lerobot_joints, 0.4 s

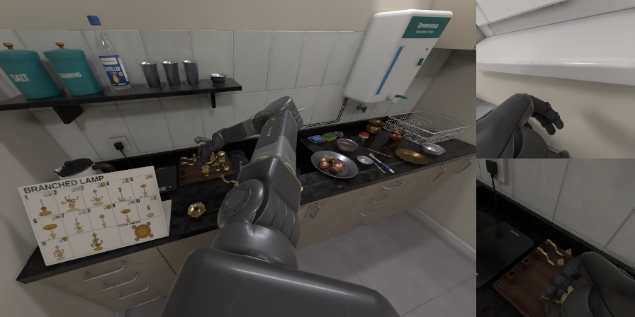R joints 48 101 -84 83 106 -15 30, 343 -678 132, 26 25 -93, 70 -72 0, 4, tips 15 37 123, 23 56 125, 7 56 125, -10 43 56, -22 42 51. L joints 47 122 -69 113 63 -46 97, 268 648 256, 27 -7 -96, -27 -96 0, 30, tips 14 -24 124, 24 -69 126, 6 -69 126, -10 -40 66, -22 -39 59. Torso joints 381. Base. Head -77 38. Camera 8 -85 666, 18 -77 -62, -97 -22 0
{"right_j1.pos": 48.3, "right_j2.pos": 100.6, "right_j3.pos": -83.7, "right_j4.pos": 82.7, "right_j5.pos": 105.5, "right_j6.pos": -15.0, "right_j7.pos": 29.7, "right_grip.pos": 4, "right_thumb_x.pos": 14.9, "right_thumb_y.pos": 37.1, "right_thumb_z.pos": 123.3, "right_index_x.pos": 23.2, "right_index_y.pos": 56.3, "right_index_z.pos": 125.0, "right_middle_x.pos": 7.0, "right_middle_y.pos": 56.3, "right_middle_z.pos": 125.3, "right_ring_x.pos": -10.4, "right_ring_y.pos": 43.4, "right_ring_z.pos": 55.6, "right_little_x.pos": -21.9, "right_little_y.pos": 41.7, "right_little_z.pos": 50.7, "left_j1.pos": 47.2, "left_j2.pos": 121.5, "left_j3.pos": -68.8, "left_j4.pos": 113.1, "left_j5.pos": 62.5, "left_j6.pos": -45.6, "left_j7.pos": 96.8, "left_grip.pos": 31, "left_thumb_x.pos": 14.4, "left_thumb_y.pos": -24.3, "left_thumb_z.pos": 124.3, "left_index_x.pos": 24.0, "left_index_y.pos": -68.9, "left_index_z.pos": 125.6, "left_middle_x.pos": 6.0, "left_middle_y.pos": -68.9, "left_middle_z.pos": 125.6, "left_ring_x.pos": -9.7, "left_ring_y.pos": -39.9, "left_ring_z.pos": 65.9, "left_little_x.pos": -21.6, "left_little_y.pos": -39.3, "left_little_z.pos": 59.5, "t1.pos": 381.0, "forward.pos": 0.0, "left.pos": 0.0, "turn_left.pos": 0.0, "pan.pos": -77.1, "tilt.pos": 38.0}

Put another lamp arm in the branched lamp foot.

{"right_j1.pos": 74.3, "right_j2.pos": 116.6, "right_j3.pos": -104.1, "right_j4.pos": 89.7, "right_j5.pos": 130.6, "right_j6.pos": -26.6, "right_j7.pos": -14.8, "right_grip.pos": 0, "right_thumb_x.pos": 18.2, "right_thumb_y.pos": 59.1, "right_thumb_z.pos": 113.7, "right_index_x.pos": 21.2, "right_index_y.pos": 45.1, "right_index_z.pos": 120.7, "right_middle_x.pos": 5.6, "right_middle_y.pos": 44.3, "right_middle_z.pos": 119.3, "right_ring_x.pos": -10.6, "right_ring_y.pos": 43.7, "right_ring_z.pos": 55.3, "right_little_x.pos": -21.5, "right_little_y.pos": 41.7, "right_little_z.pos": 50.7, "left_j1.pos": 47.2, "left_j2.pos": 121.3, "left_j3.pos": -68.8, "left_j4.pos": 113.0, "left_j5.pos": 62.3, "left_j6.pos": -45.6, "left_j7.pos": 97.0, "left_grip.pos": 31, "left_thumb_x.pos": 14.4, "left_thumb_y.pos": -23.6, "left_thumb_z.pos": 124.3, "left_index_x.pos": 24.0, "left_index_y.pos": -68.9, "left_index_z.pos": 125.6, "left_middle_x.pos": 6.0, "left_middle_y.pos": -68.9, "left_middle_z.pos": 125.6, "left_ring_x.pos": -9.7, "left_ring_y.pos": -39.9, "left_ring_z.pos": 65.5, "left_little_x.pos": -21.4, "left_little_y.pos": -39.4, "left_little_z.pos": 59.5, "t1.pos": 382.0, "forward.pos": 0.0, "left.pos": 0.1, "turn_left.pos": 0.0, "pan.pos": -77.0, "tilt.pos": 38.0}
